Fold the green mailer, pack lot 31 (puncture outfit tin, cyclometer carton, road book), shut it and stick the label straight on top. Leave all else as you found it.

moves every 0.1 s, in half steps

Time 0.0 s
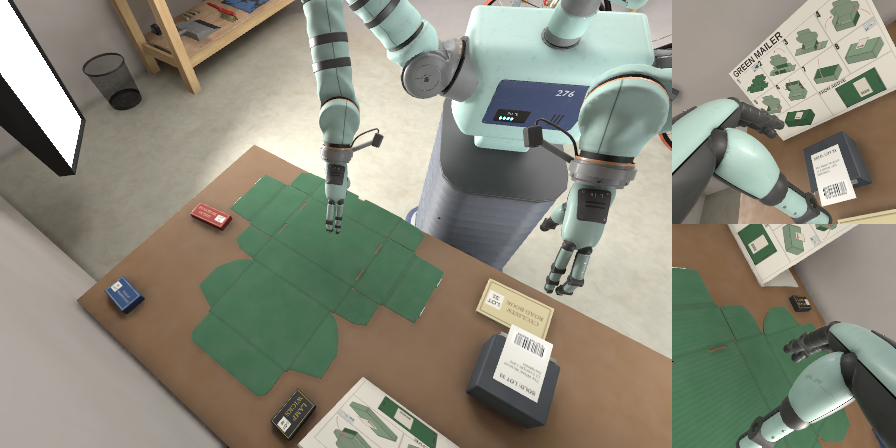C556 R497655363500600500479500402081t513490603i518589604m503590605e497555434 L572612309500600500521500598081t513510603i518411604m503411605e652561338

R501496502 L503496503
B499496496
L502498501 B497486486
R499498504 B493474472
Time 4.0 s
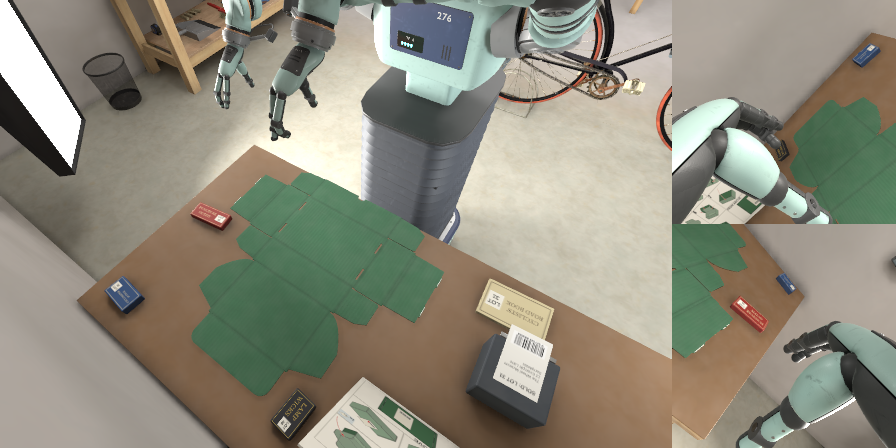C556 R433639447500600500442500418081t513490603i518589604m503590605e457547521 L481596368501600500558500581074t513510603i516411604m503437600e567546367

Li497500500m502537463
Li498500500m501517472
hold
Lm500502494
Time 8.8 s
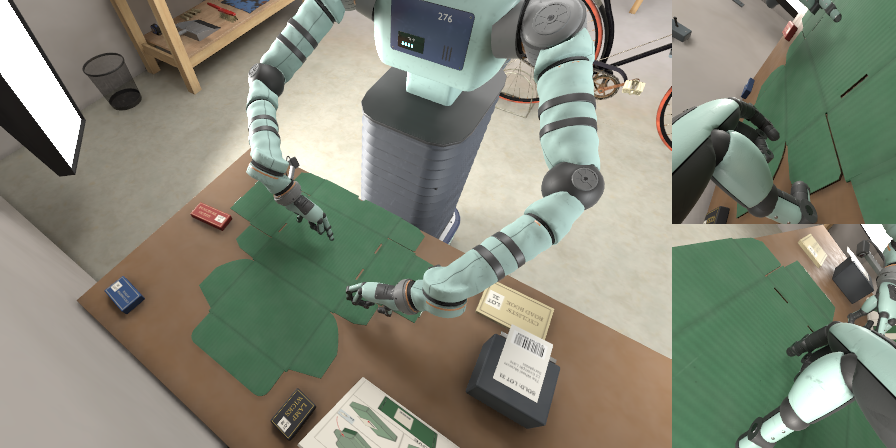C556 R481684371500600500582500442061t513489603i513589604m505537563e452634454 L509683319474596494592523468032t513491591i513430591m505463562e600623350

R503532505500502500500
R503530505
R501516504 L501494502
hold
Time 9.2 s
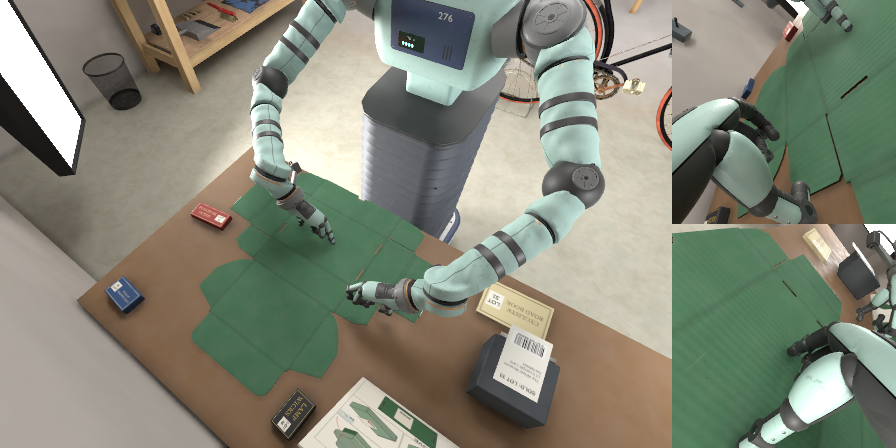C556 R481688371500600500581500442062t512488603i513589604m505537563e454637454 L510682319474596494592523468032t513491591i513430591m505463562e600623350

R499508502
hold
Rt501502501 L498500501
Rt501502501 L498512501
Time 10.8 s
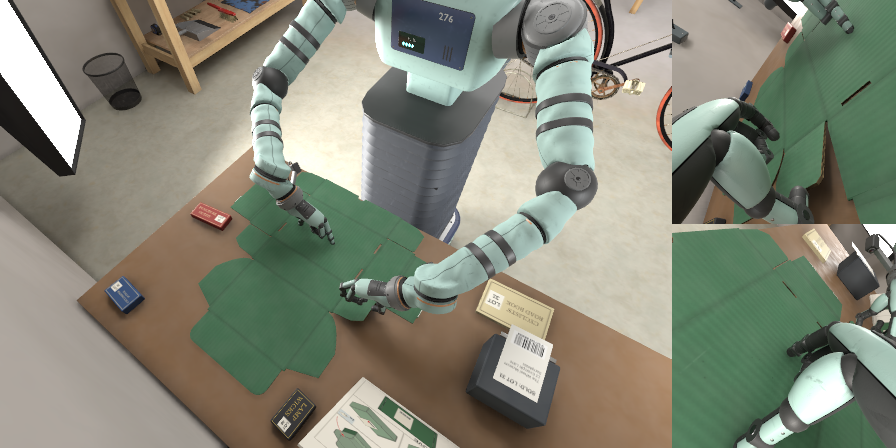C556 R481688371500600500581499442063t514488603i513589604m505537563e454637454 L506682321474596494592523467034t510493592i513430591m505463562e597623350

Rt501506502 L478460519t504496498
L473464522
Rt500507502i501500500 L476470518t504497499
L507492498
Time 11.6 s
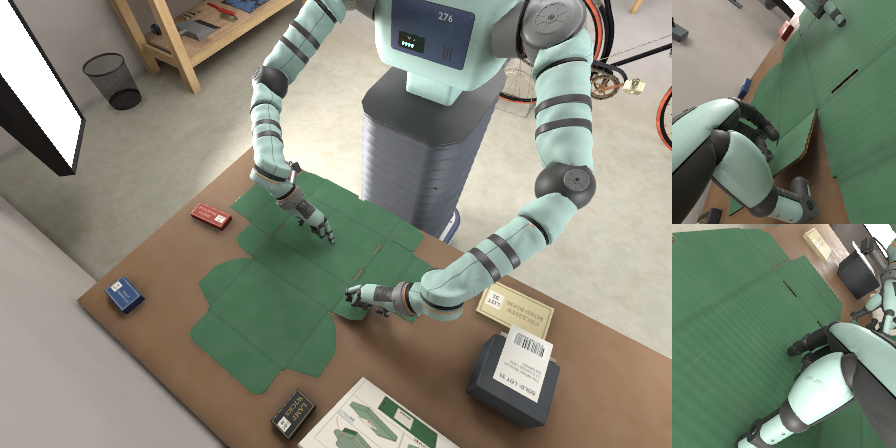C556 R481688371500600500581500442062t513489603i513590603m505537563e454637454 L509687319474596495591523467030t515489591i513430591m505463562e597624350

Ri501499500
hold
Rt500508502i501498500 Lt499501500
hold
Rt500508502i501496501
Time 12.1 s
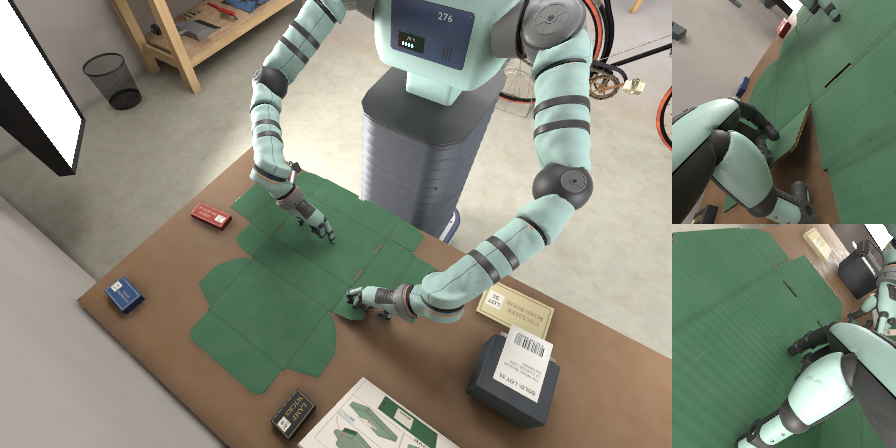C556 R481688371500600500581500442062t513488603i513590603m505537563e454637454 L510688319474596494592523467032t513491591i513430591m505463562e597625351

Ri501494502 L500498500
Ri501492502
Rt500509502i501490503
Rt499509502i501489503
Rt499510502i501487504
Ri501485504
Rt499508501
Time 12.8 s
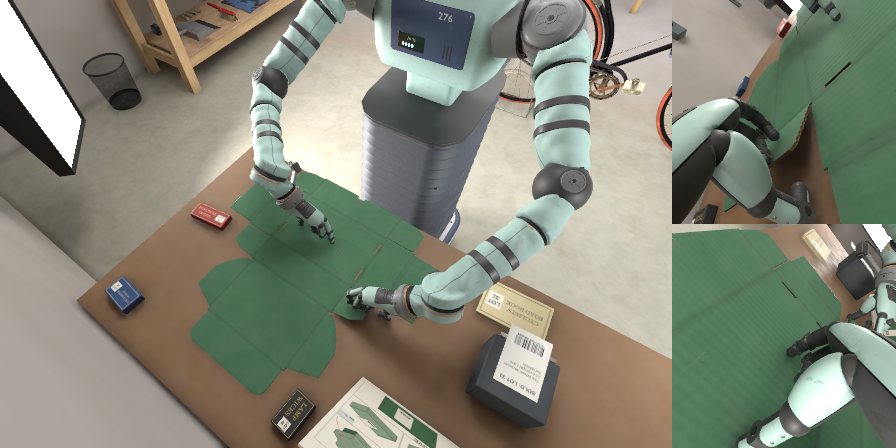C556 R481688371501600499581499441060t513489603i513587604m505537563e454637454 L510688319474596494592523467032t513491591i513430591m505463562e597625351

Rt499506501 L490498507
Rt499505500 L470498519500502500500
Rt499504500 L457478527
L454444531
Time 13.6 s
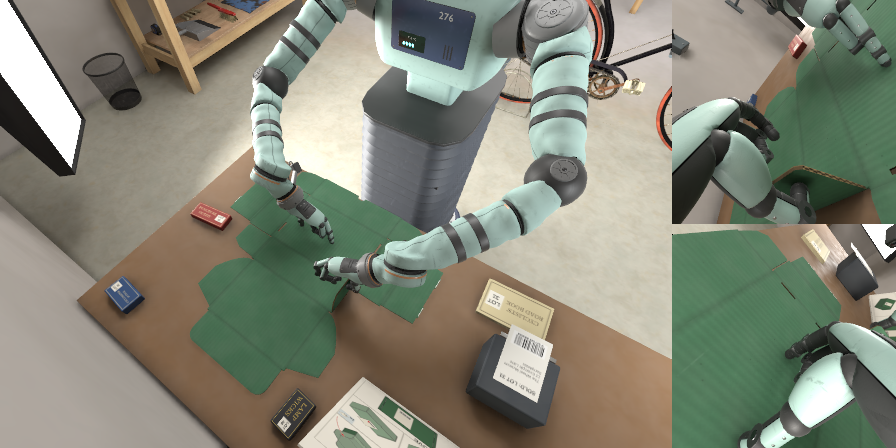C556 R481688371501600499581499442057t512491603i513585605m505537563e454637454 L493676330474596494591523466032t512492591i513430591m505463562e588617349

L432534551e434524527
L447560541t501499500e437542539
L465556528e452540537
L488528513
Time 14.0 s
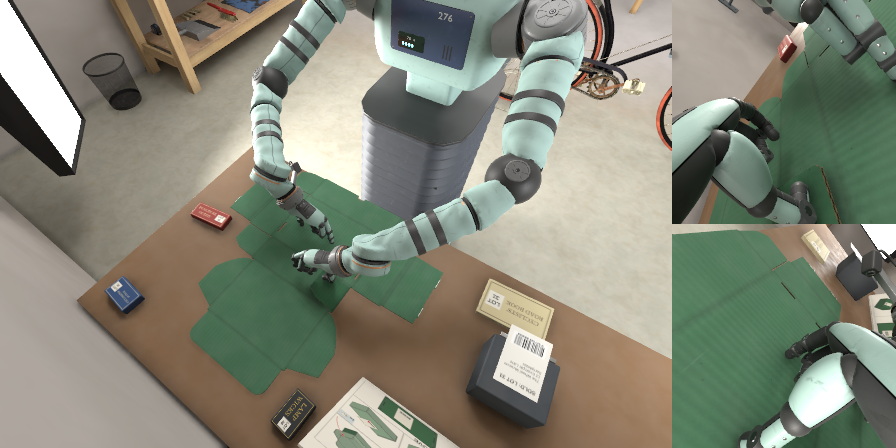C556 R481688371501600499581499442057t512491602i513585605m505537563e454637454 L479686341474596495591523466032t513491591i513430591m505463562e575624356

Rt501503501 L507490498
L520462487
L534442474
L549448466
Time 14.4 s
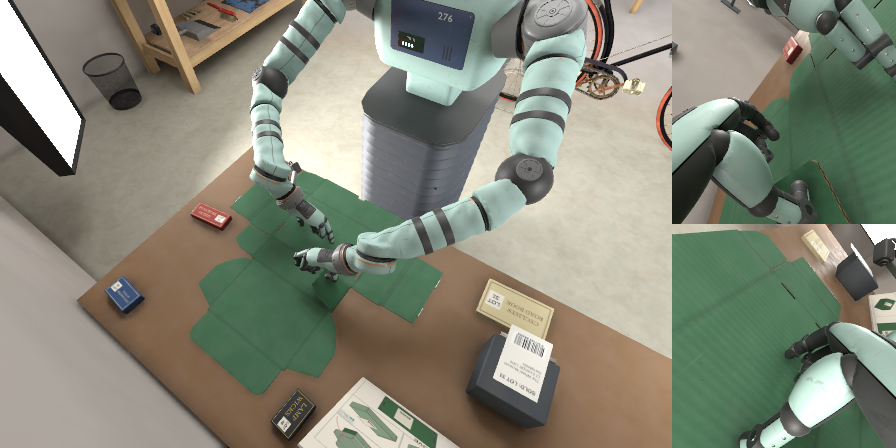C556 R481688371501600499581499442057t513491602i513585605m505537563e454637454 L483679338474596494591523466031t513490591i513430591m505463562e580619352

L557448468500502500500
L563436484502502499500t500501500e564456472
L572446493505504497500e570458478
L588476491507506496500e572482489
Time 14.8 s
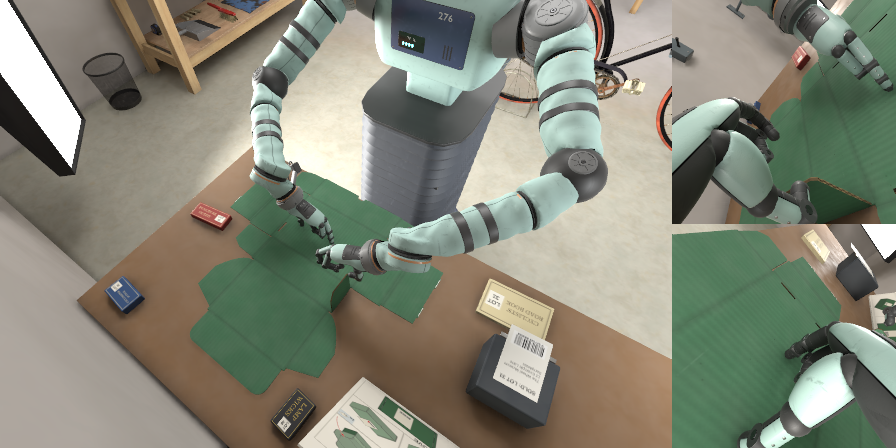C556 R481688371501600499581499442057t513491603i513585605m505537563e454637454 L497668333474597495591523465032t513491591i513430591m505463562e595611346

L596498490508508492500
L599508488508510492500
L599510488510510493500
Rt502503500 L599512488511508491500
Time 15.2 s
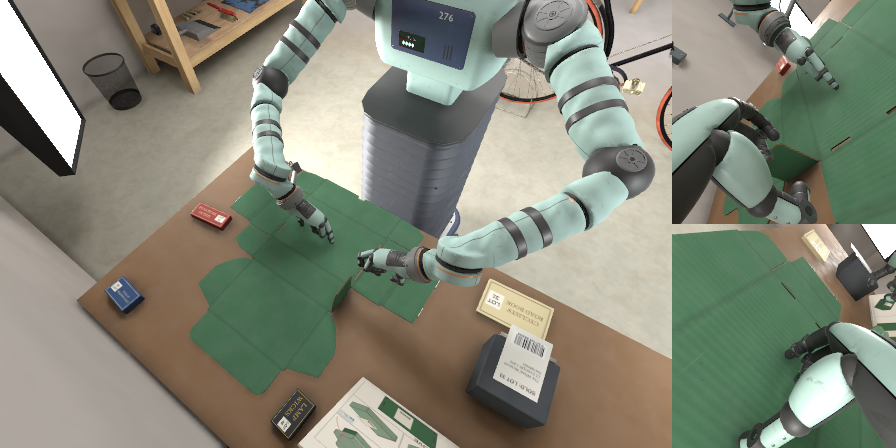C556 R481688371501600499581499442057t513491603i513585605m505537563e454637454 L519669331479598503590520461032t513491591i513430591m505463562e612611346

L596516490511508491500
L594522491508510492500e545500509
L573544491506508493500e526512509
Rt502503501 L538574496e499546512
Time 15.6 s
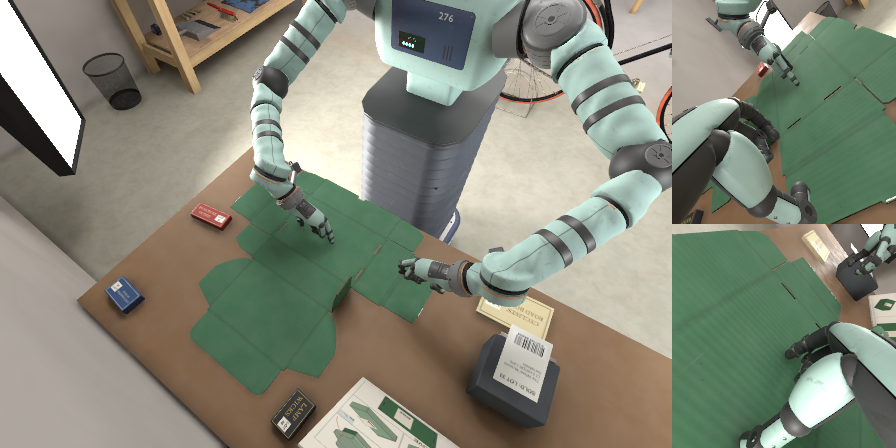C556 R481688371501600499581499442057t513491602i513585605m505537563e454637454 L539675329485598510588518457032t513491591i513430591m505463562e622612348

L515568500502502499500e488554513
L503532503e492532508
L499506502
hold
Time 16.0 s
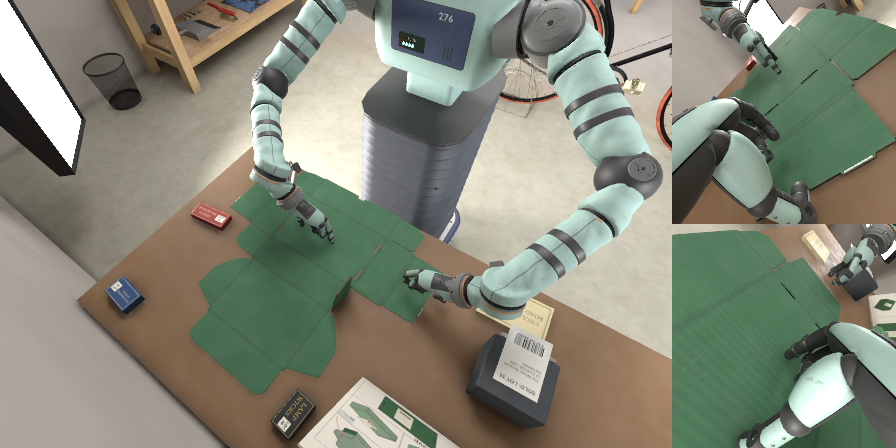C556 R481688371501600499581499442057t513491603i513584605m505537563e454637454 L541685328485598511588518456032t513491591i513430591m505463562e621619350

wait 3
L497498503
hold
hold
L498496501
hold
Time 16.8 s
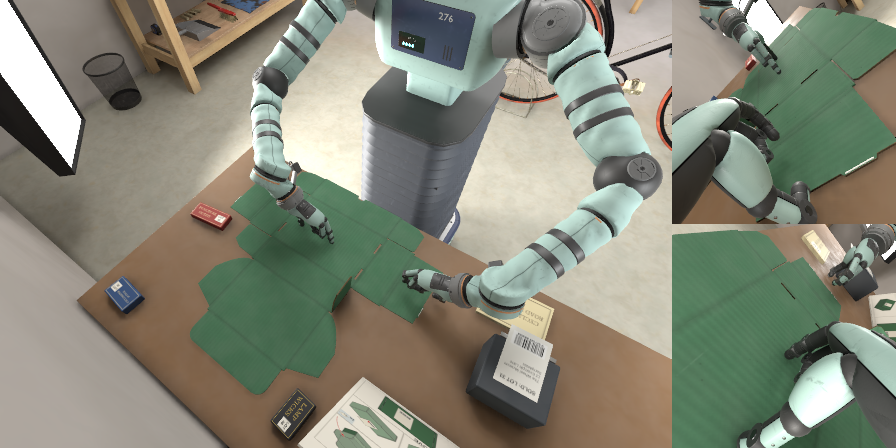C556 R481688371501600499581499442057t513491603i513584605m505537563e454637454 L540685328485598511588518456032t513491591i513430591m505463562e621619350

hold
L499508502
Ri500489502 L501520502
L501524502
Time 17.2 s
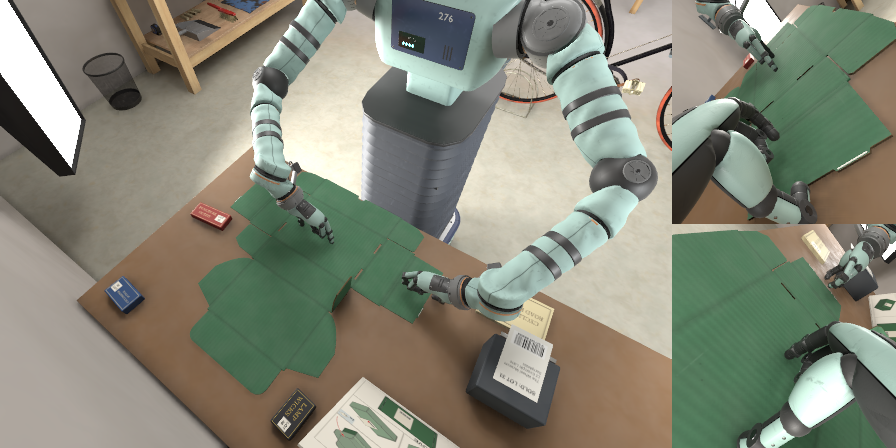C556 R481688371501600499581499442057t513491603i513584605m505537563e454637454 L541688329485598511588518456032t513491591i513430591m505463562e620620351

L499520502500498500500
L490510507
L484504514t499500500
L486504513
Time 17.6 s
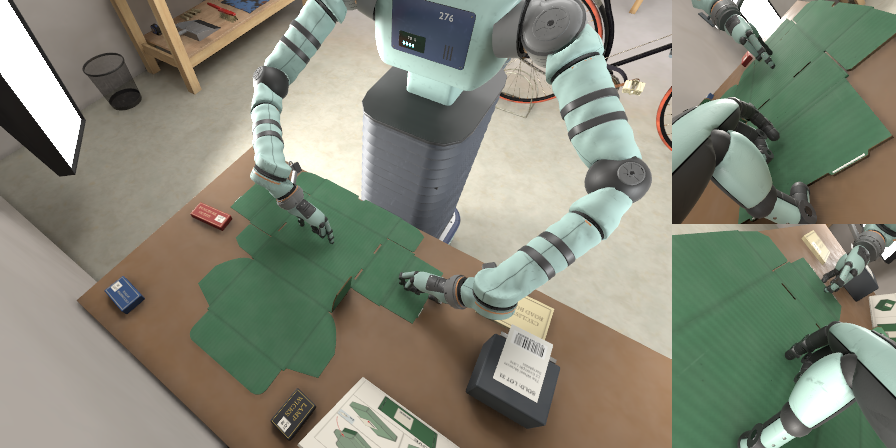C556 R482688371501600499581499442057t512491603i512584605m505537563e454637454 L539689330486598511589518457033t512492591i513430591m505463562e619622351

L492502506
Rt503503500 L492492506
Ri501490502 L492478506t500498500
Ri501490502 L490464507
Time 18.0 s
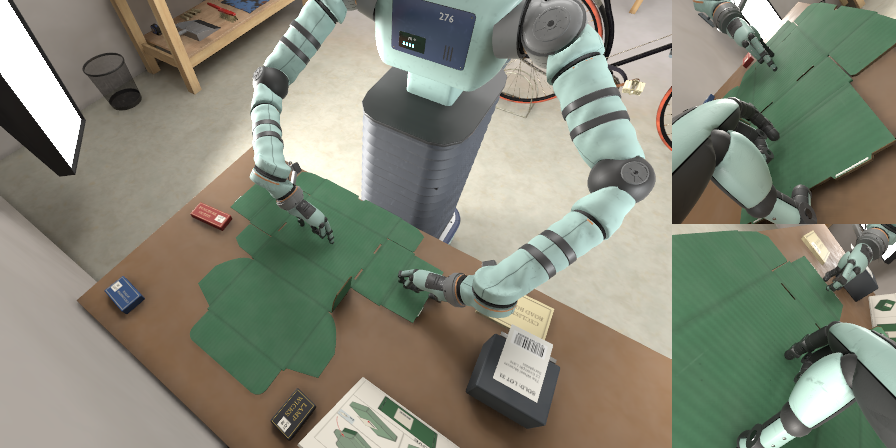C556 R482688371501600499581499442057t513491602i513584605m505537563e454637454 L539687330486598511588518457034t513494592i513430591m505463562e619621351

L486458513t500496499
L481460515
L477462516t501495498
L474466518t501495498e492480492
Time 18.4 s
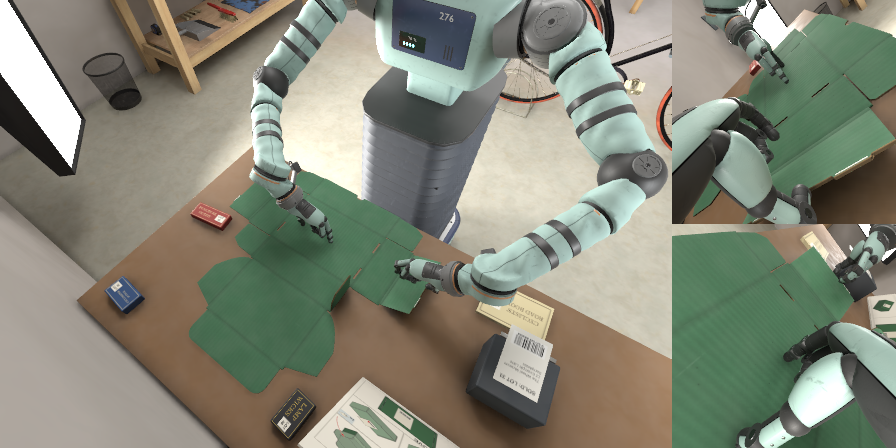C556 R481687371501600499581498442054t515492602i513581606m505537563e454637455 L536678332486598510588517457034t513493592i513430591m505463562e620617349

Rt500501500 L471470521
L468476526t500495498
Ri501494501 L465482528
Rt500502501i502495501 L463490529t500496499
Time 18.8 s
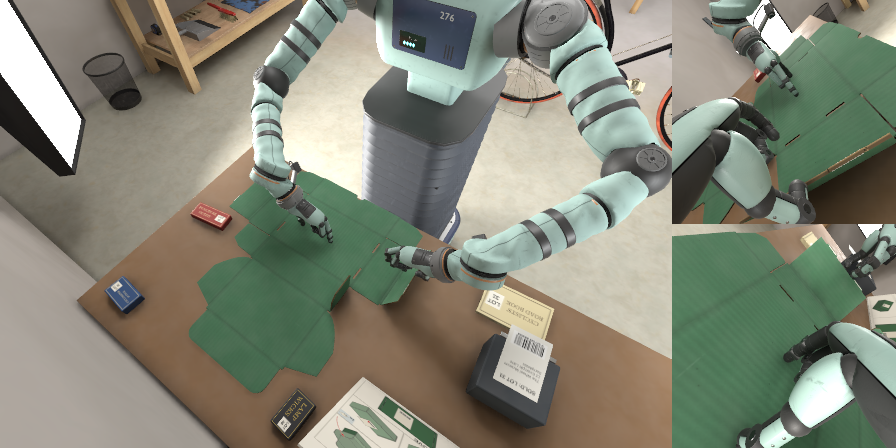C556 R482687371502600498581498442054t514492602i512581606m505537563e454637455 L530672337486598510589517457030t513489590i513430591m505463562e619613348

Rt500502501 L463498527
L474504518
Rt499501500i502495501 L493508504t500502501
Ri502495501 L516514488
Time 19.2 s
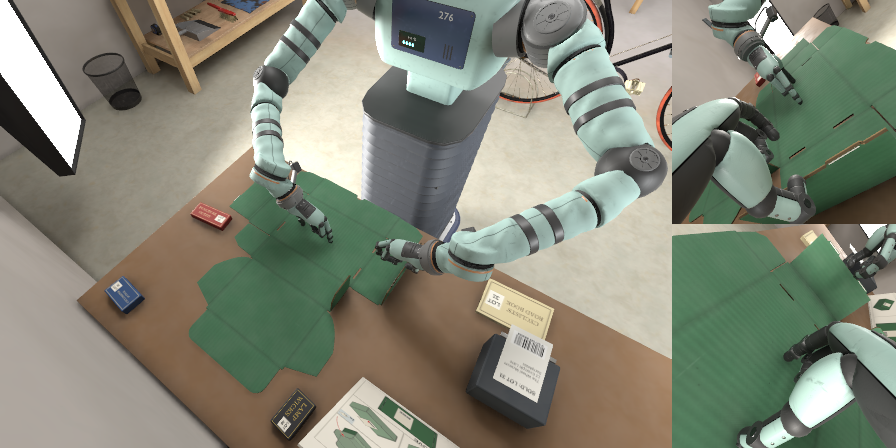C556 R481687371501600499581499441053t514493603i513582606m505537563e454637454 L527672339486598510589517457027t514487590i513430591m505463562e616612347

Ri502495501 L534522476t499504501
L539532473t498504501
L534532476t499504501
Ri502496501 L525492486502498501500
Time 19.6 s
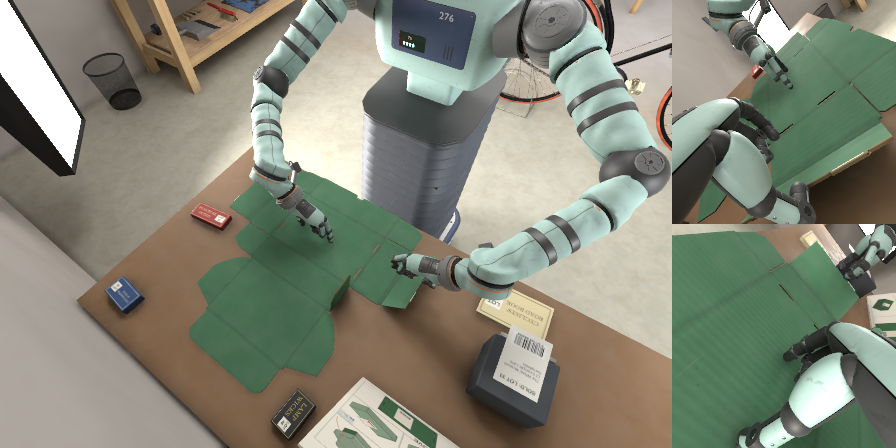C556 R481687371501600499581498441054t515492603i513581606m505537563e454637454 L535676333486598511589518457032t512491591i513430591m505463562e620615349

Rt499501500 L516446500500492500500e532458498
Rt499501500 L500456537496476499500
L484488572496460499500t500499500
Rt499501500 L479502575496460499500
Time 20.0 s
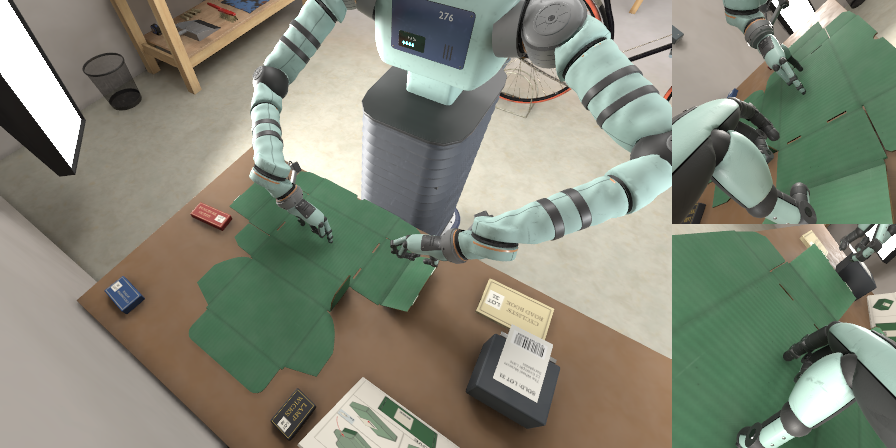C556 R481687371501600499581498441054t515493602i513582606m505537563e454637455 L534670343485599505596516477032t512492591i513430591m505463562e628606349

L480504563498466499500e491452489
Rt500501500 L484506558500470500500e488474492
L481508569500470500500e504542507
Rt500501500 L478510579496464499500e511600522
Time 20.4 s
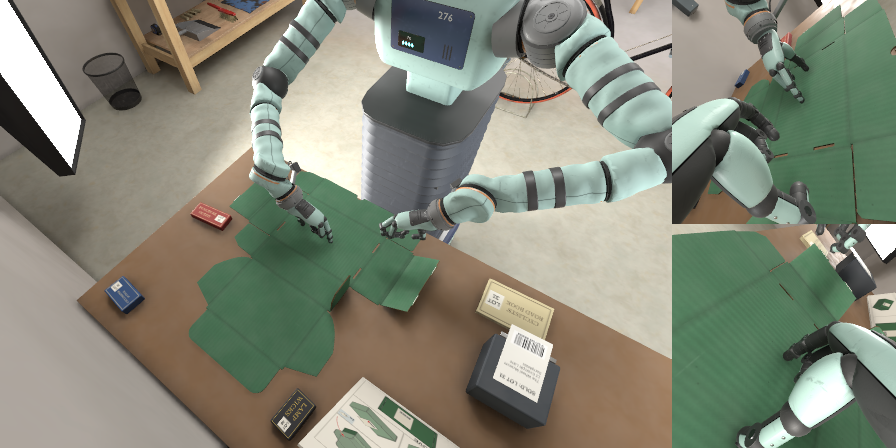C556 R481687371501600499581498441054t515493602i514582606m505537563e454637454 L530672358486599500599514500032t512491591i513430591m505463562e627604349

L476510578494456500500
L474508580493450502500
Rt501501500 L470510585496448501500
Ri501496500 L471512589496448501500
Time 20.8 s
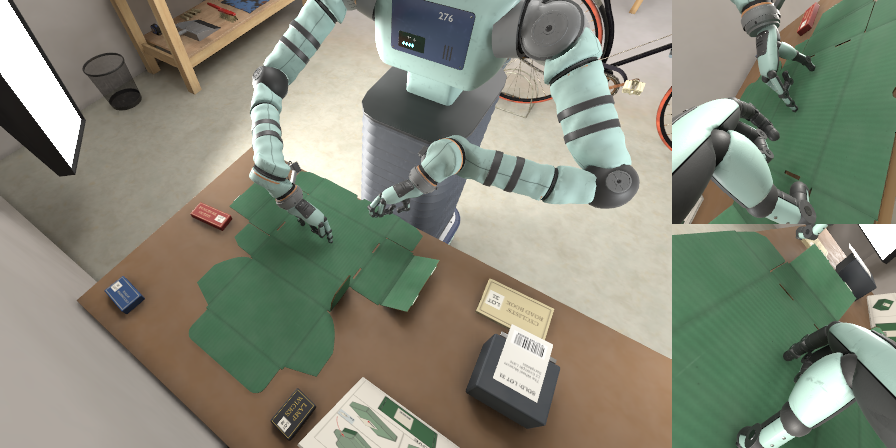C556 R481687371501600499581498441054t515493602i513582606m505537563e454637455 L524675375486599491592516535032t512491591i513430591m505463562e622631356

L475524580494454500500
L481550559496468499500
L489556539498482499500e474552549
Ri501494502 L497530518498492499500
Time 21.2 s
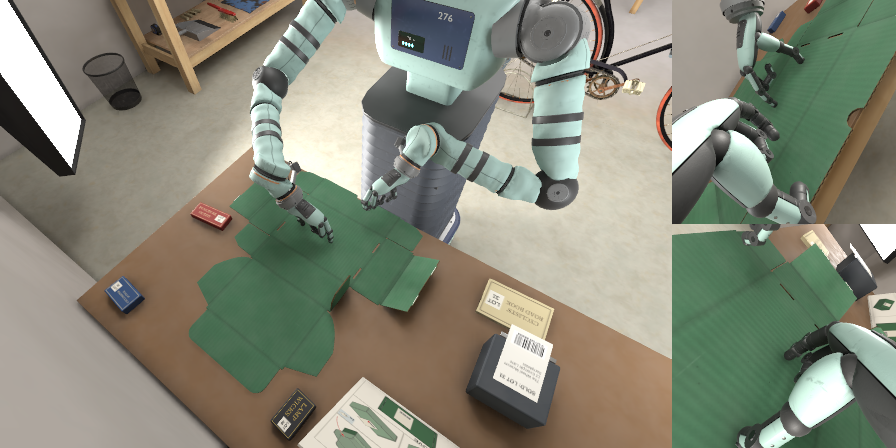C556 R481687371501600499581499442054t515493602i513583605m505537563e454637454 L521684387488598486582517554032t512491591i513430591m505463562e612651371

Rt502500500i501493502
Ri501492502
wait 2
Ri501492501
R499512504 L501500498
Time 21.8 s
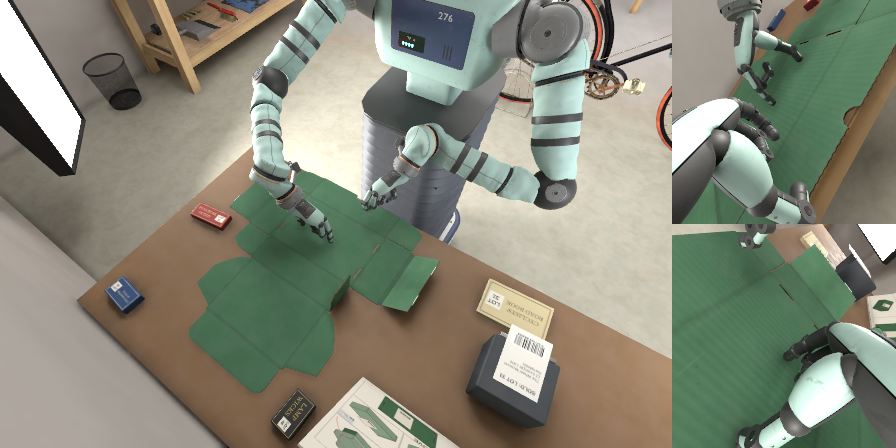C556 R481687371502600499581498442054t515492602i513582605m505537563e454637454 L521684387489598486582517554032t512491591i513430591m505463562e611652371

hold
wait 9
Ri500492502
hold
hold
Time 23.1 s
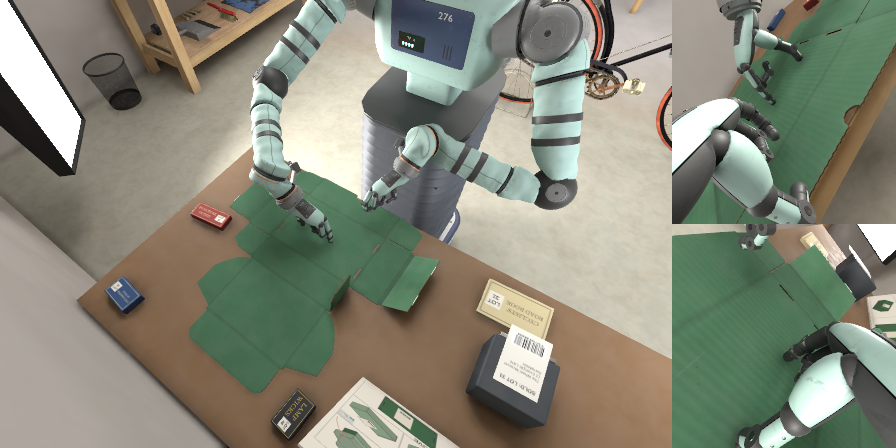C556 R481687371502600499581498442054t515492602i513581606m505537563e454637454 L521684386489598486582517554032t512491591i513430591m505463562e612652371

hold
Ri501493501
hold
Ri501494501
hold
hold
Ri501495501
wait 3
L499510502
L498522501
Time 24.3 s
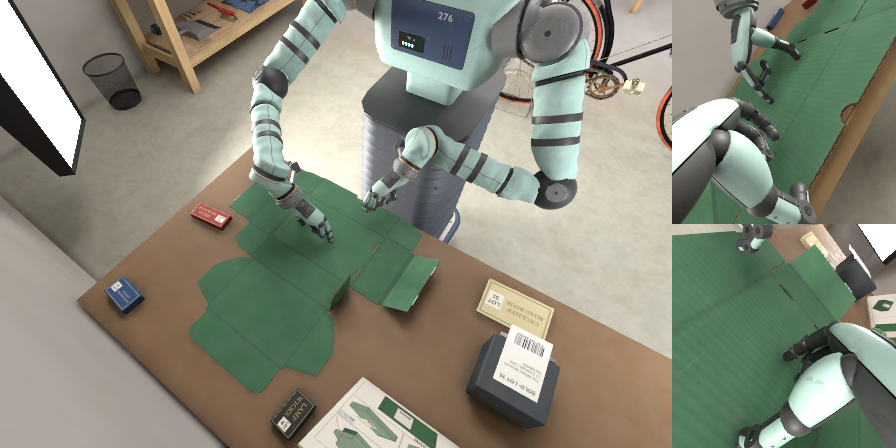C556 R481687371502600499581498442054t515493602i513582606m505537563e454637454 L521686387489598486582517554032t512491591i513430591m505463562e612652371

Ri500495501 L496526499
L496522499
Ri500496501 L493512494
L491502489
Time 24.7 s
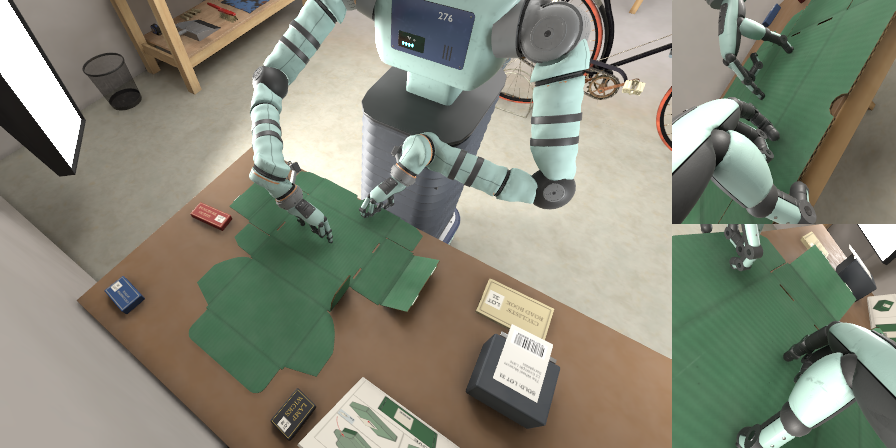C556 R481687371501600499581498442054t515493602i513582606m505537563e454637454 L520690386489598486582517554032t512491591i513430591m505463562e611652372

hold
Ri501496500 L497496497
Ri501497500 L499486498
L497472495e494492490
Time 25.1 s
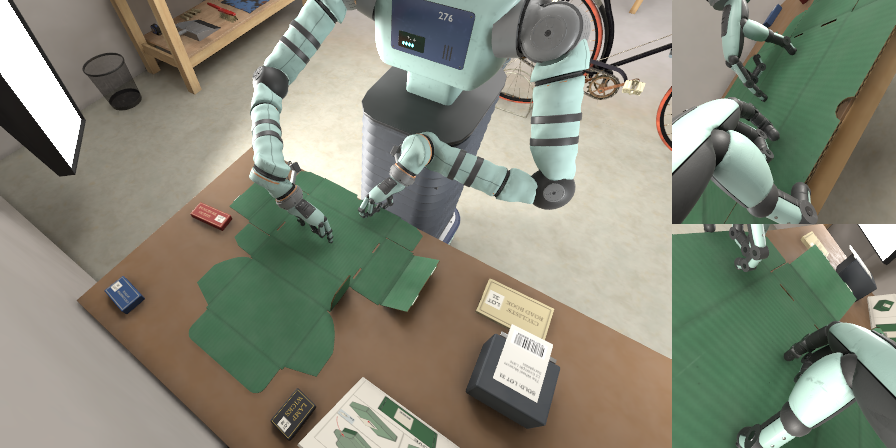C556 R481687371501600499581498442054t515493602i513582605m505537563e454637454 L519689385489598486582517554033t513492592i513430591m505463562e611652371

L494464492e491488487
Ri501496501 L493458490t499498499e489490487
Ri501495501 L490456485
L485458481t498497498
